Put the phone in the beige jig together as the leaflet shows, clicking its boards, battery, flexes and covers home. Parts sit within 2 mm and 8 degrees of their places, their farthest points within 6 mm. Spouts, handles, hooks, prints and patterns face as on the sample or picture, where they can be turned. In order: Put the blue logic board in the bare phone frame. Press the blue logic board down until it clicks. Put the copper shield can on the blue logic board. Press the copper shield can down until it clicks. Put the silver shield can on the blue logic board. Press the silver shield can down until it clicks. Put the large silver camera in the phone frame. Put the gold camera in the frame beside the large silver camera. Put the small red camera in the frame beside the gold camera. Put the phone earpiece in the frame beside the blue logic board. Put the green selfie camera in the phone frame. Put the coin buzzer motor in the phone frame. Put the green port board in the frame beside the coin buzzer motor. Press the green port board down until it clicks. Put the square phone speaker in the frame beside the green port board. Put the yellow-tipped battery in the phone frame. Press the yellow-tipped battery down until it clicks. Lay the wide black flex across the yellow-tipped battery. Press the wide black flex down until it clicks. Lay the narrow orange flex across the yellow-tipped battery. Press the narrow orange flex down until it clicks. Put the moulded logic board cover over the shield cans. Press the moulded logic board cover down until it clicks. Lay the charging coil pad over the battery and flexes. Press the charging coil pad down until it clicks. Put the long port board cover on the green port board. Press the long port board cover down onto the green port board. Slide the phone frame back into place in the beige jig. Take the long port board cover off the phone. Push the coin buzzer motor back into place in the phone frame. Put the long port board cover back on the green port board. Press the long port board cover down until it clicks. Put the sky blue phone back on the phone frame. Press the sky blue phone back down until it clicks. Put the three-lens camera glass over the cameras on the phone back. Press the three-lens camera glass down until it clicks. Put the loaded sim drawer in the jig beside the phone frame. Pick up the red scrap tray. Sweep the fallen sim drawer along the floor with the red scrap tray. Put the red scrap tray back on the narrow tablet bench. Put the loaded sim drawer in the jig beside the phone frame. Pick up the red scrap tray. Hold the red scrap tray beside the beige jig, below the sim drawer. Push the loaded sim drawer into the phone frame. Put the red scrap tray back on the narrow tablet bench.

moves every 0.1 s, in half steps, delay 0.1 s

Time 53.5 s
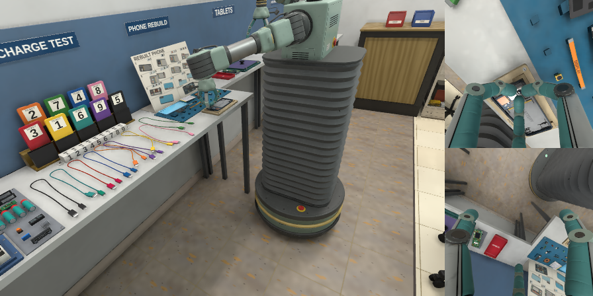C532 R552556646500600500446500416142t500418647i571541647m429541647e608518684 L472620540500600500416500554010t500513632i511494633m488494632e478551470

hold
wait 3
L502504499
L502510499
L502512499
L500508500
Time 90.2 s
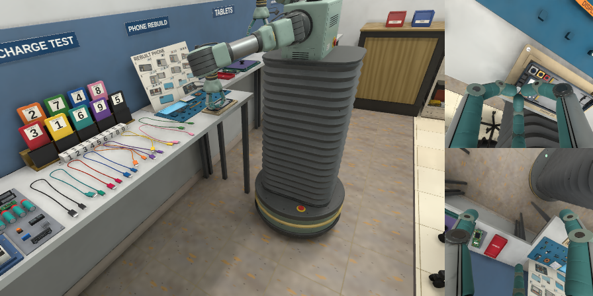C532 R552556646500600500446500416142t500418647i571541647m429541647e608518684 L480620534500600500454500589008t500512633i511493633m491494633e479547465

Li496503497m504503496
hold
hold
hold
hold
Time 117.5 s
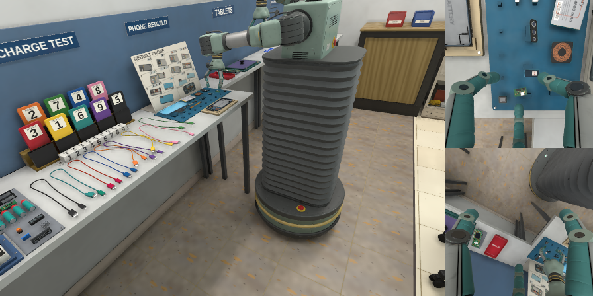C532 R553556646500600500446500416142t500418647i571541647m429541647e608518684 L480614603486597478401487506074t500545646i539477647m461477647e482547546

hold
L501498497
hold
L500498496
hold
L500498496
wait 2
L501510497
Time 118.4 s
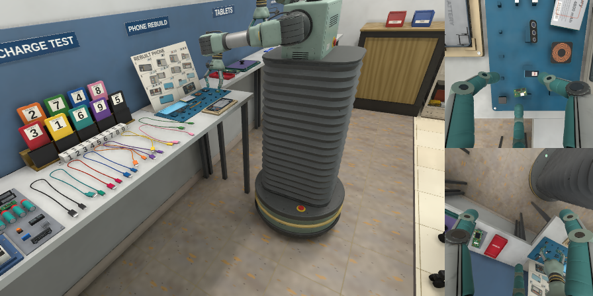C532 R553556646500600500446500416142t500418647i571541647m429541647e608518684 L480614602486597478401487506074t500545646i539477647m461477647e482547546

L501522497
L501528497
L501524497
L501514497
hold
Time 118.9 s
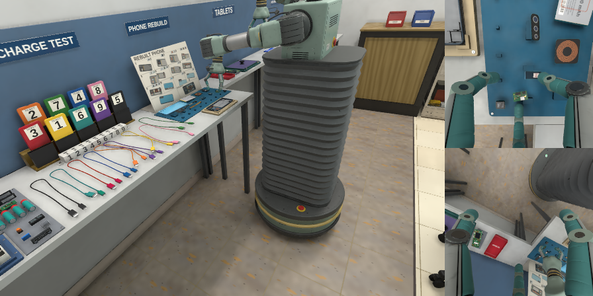C532 R553556646500600500446500416142t500418647i571541647m429541647e608518684 L480619602486597478401487506074t500545646i539477647m461477646e483550546

L498500492e499492503
L495500487e496490497
L493500483
L493500483
L490500482
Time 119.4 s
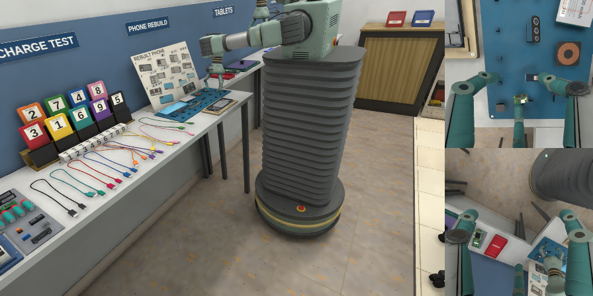C532 R553556646500600500446500416142t500418647i571541647m429541647e608518684 L479619601486597478401487506074t500545646i539477647m461478646e482549545

L490500482
L490500482
L493500483
Lm500499501
L498498492
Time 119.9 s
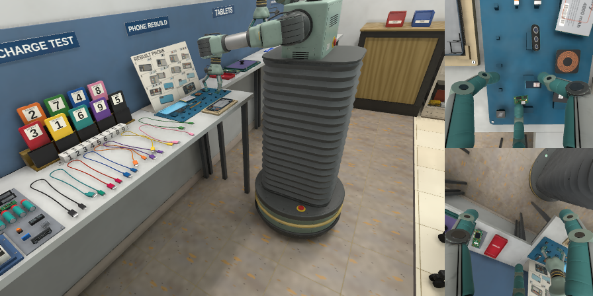C532 R553556646500600500446500416142t500418647i571541647m429541647e608518684 L477619598486597479401488506074t500545646i539477647m461478646e480549542

L501486497
L503474501
L503464501
L502464499m500501500
L501474497
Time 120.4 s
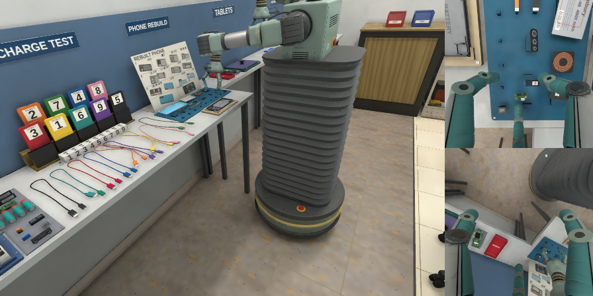C532 R553556646500600500446500416142t500418647i571541647m429541647e608518684 L477615598486597478401487506074t500545646i539477647m461477647e480546542

hold
hold
L501498497
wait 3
L502500499504504498500t500493493i493504491m508504491
L504502503505508497500t500489489i490506487m511506487
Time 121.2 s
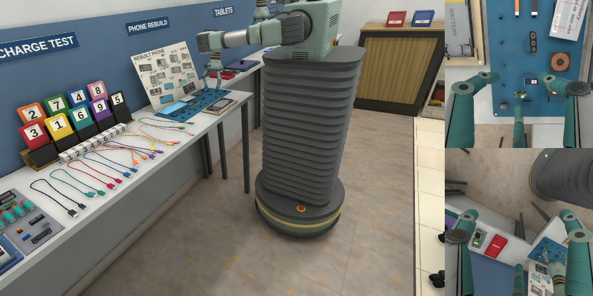C532 R553556646500600500446500416142t500418647i571541647m429541647e608518684 L477613598486597478401487506073t500544646i539478646m461478647e479544542

L506504506509514495500t500488488i490506488m510506487
L508506510511520494500t500490492i490506493m509505492
L508510511513526491500i490506497m509505497
L509510513514530488500t500496499i491505499m510505499
L509510513515530485500t500497500i495503500m504502500
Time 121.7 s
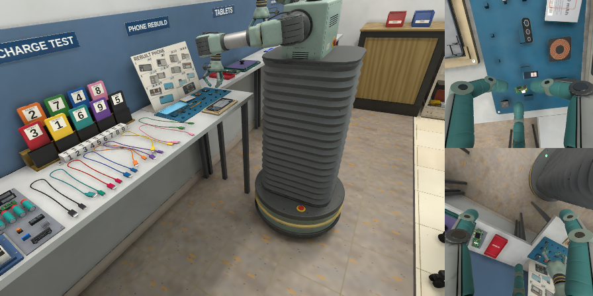C532 R553556646500600500446500416142t500418647i571541647m429541647e608518684 L479615601489599487402492520037t500528633i522487633m477487633e479546539

L509512513513530486500t500495500i496502500m504503500
L509510513511528487500t500493500
L508508511510524490500t500497499i498501499m502501499
L507506508509518491500t500498500i499500500m501500500
L505504504506514494500t500500499i498501499m502501499
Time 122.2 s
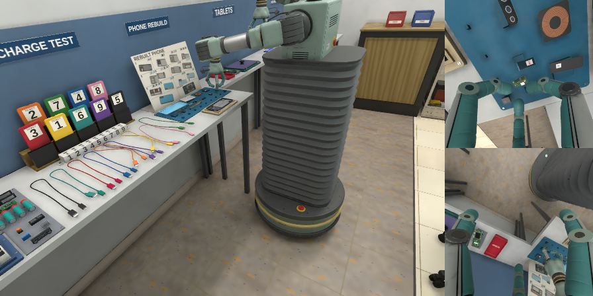C532 R553556646500600500446500416142t500418647i571541647m429541647e608518684 L481618605498600498409499541025t500522632i517490632m483490632e478550536

L501500502503508496500t500498499i496502498m504502498
Lt500499500i499501500m501500500
Lt500497499i498502499m502502499
Lt500499501i503499502m498499502
Li502499501m498499501
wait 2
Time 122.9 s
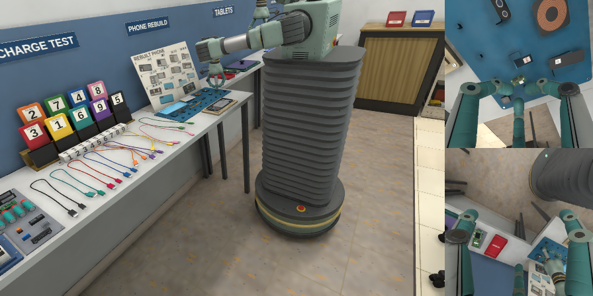C532 R553556646500600500446500416142t500418647i571541647m429541647e608518684 L481618606500600500411500545022t500519633i516491632m484491632e478551536

L501506497
L501516497
L503526496
L503528496
L501522497
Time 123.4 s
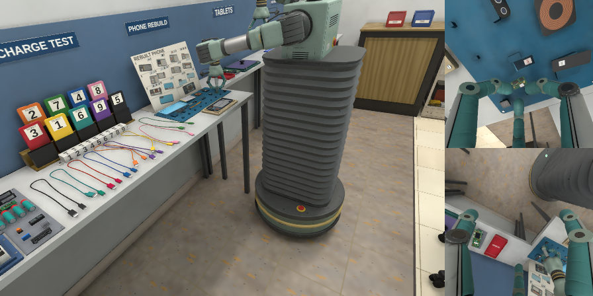C532 R553556646500600500446500416142t500418647i571541647m429541647e608518684 L481621606500600500411500545023t500520633i517491633m483490632e479553536

L499514498
L501508497
L501502497
hold
Li501499501
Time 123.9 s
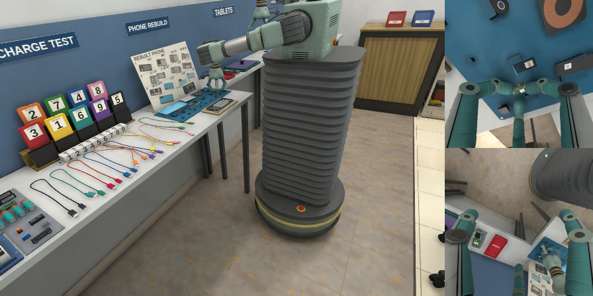C532 R553556646500600500446500416142t500418647i571541647m429541647e608518684 L481625606500600500411500545023t500520633i516491632m483490632e479555536

L501498497
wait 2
Lt500495500i496502501m504502500
hold
Lt500495500m504502500
Lt500501500i496502500m504503500
Li496502500m504503500
Li496502500m504503500
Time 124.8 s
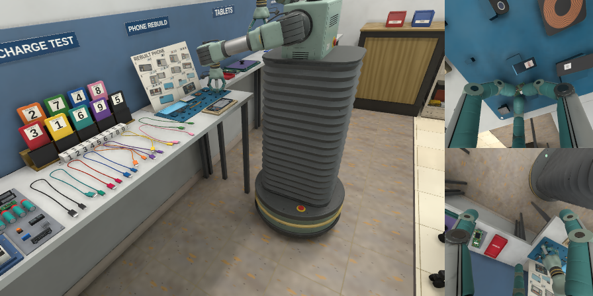C532 R553556646500600500446500416142t500418647i571541647m429541647e608518684 L481625606500600500411500545013t500515633i512493632m487493633e479555536

Li496502501m504502500
Li496502501m504502500
Li496503501m505502500
Li497502500m505502500
Lt500497498i498501498m503501497
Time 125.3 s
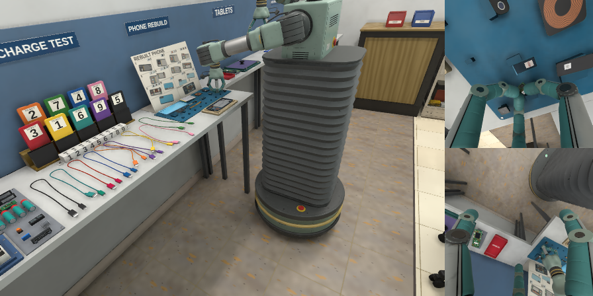C532 R553556646500600500446500416142t500418647i571541647m429541647e608518684 L481625606500600500411500545006t500517633i506496633m492496633e479555536

Lt500496498i497501497m504501496
hold
Lt500496499m504503497
Lm504503497
hold
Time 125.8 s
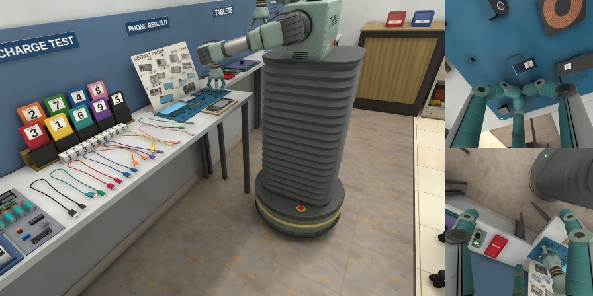C532 R553556646500600500446500416142t500418647i571541647m429541647e608518684 L481625606500600500411500545004t500516632i506497632m493495633e479555536

hold
L501496497t500497498
L501492497
L501482497
L501474497
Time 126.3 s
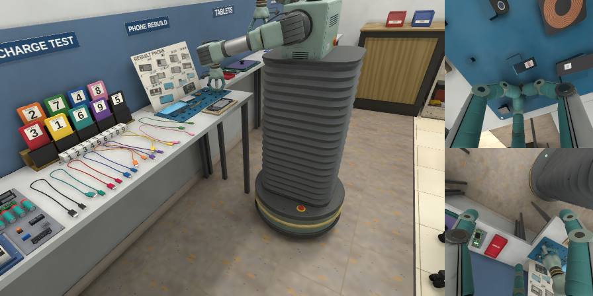C532 R553556646500600500446500416142t500418647i571541647m429541647e608518684 L481625606500600500411500545004t500515633i506498632m493495633e479555536

L501466497
L501466497500498500500
L501476497
L501488497
L501496497
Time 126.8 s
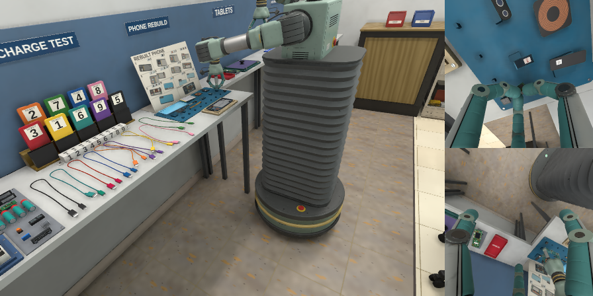C532 R553556646500600500446500416142t500418647i571541647m429541647e608518684 L481619606500600500411500545004t500515633i506498632m493495633e478551536

hold
hold
L507496483502504499500
L513494465504506498500
L518492442504510500500
L523492426506512499500
